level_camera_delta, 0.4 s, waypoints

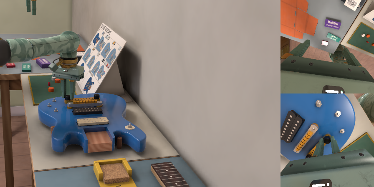R -246 542 1429, 0 100 0, -96 0 28, 23. L -565 335 2123, 0 100 0, 47 0 -88, 110. Base. Camera 627, 2 34 94, 100 -7 0

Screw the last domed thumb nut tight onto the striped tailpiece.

R501500500500573500515 L500500500 B500500500
